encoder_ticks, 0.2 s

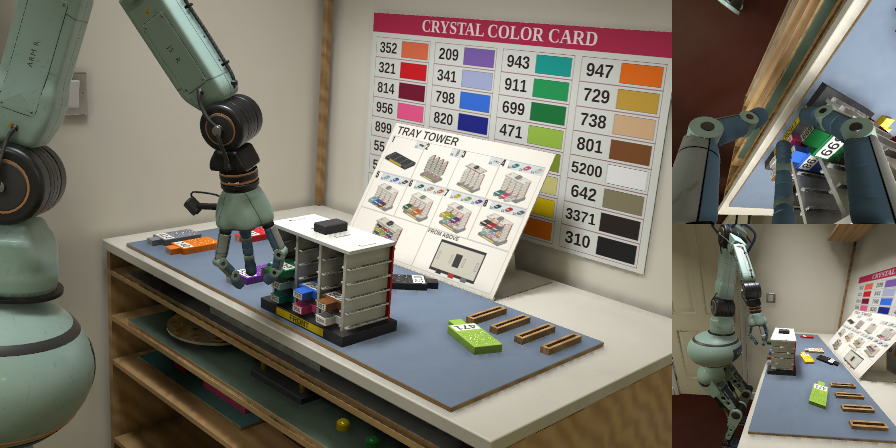R joints 41 2 137 25 29 -62, 269 -202 94, 18 0 -98, 98 1 18, 37, tips 0 -27 146, 23 13 146, -23 13 147. Torso joints 272. Base. Camera -471 -1240 527, 64 73 -26, 76 -65 5
2513,2072,3603,2331,2382,1343,37,0,-27,146,23,13,146,-23,13,147,272,0,0,2048

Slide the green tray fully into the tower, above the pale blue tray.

2525,2079,3595,2341,2385,1323,37,0,-27,146,23,13,147,-24,13,146,272,0,0,2048
